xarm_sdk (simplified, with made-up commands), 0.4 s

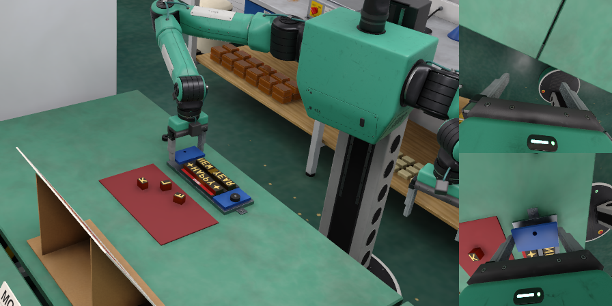R 412 -334 45, 0 0 -100, -97 25 0, 92. L 467 424 233, 0 0 -100, 0 -100 0, 110. Base. Camera 1672 721 1055, -70 -50 -52, -62 78 9
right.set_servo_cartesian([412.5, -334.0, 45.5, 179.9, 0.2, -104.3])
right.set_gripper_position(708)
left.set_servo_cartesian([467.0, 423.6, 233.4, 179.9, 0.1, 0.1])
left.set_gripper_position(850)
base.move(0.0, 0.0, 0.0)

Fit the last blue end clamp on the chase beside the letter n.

right.set_servo_cartesian([412.7, -331.6, 43.8, 180.0, 0.2, -104.3])
right.set_gripper_position(630)
left.set_servo_cartesian([467.3, 423.4, 233.3, 179.9, 0.2, 0.1])
base.move(0.1, 0.1, 0.0)
